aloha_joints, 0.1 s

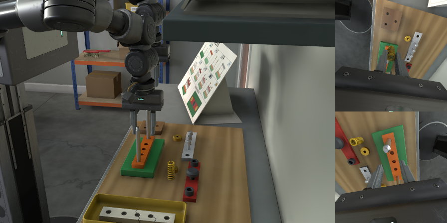R joints 104 11 -115 101 -65 9 78, 504 -98 123, 0 0 -100, -98 -18 0, 42. L joints 115 7 -109 106 -68 19 109, 471 53 218, 0 0 -100, 98 18 0, 19. Torso joints 795. Base. Camera 873 -951 588, -30 87 -40, 94 33 1
[2.006, 0.124, -1.903, 1.846, -1.191, 0.340, 1.896, 0.17, 1.814, 0.198, -2.013, 1.759, -1.142, 0.160, 1.359, 0.38, 0.795, 0.000, 0.000, 0.000]

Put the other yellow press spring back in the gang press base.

[2.007, 0.123, -1.903, 1.843, -1.192, 0.343, 1.894, 0.14, 1.864, 0.215, -2.030, 1.660, -1.155, 0.251, 1.248, 0.33, 0.794, 0.000, 0.000, 0.000]
